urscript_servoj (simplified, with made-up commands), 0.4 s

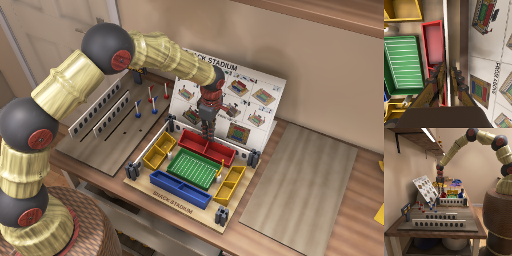R joints 18 27 30 79 0 44 -109, 636 -199 89, 0 -1 -100, 100 3 0, 15. Torso joints 280. Base. Camera -91 -569 1085, 55 34 -76, 51 -86 -1
servoj([0.3170, 0.4705, 0.5270, 1.3706, -0.0072, 0.7649, -1.9076])
rq_move(226)
set_torso([0.280])
set_base([0.000, 0.000, 0.0000])

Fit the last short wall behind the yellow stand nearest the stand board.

servoj([0.3170, 0.4514, 0.5174, 1.3760, -0.0065, 0.7868, -1.9082])
set_base([0.000, 0.000, -0.0003])
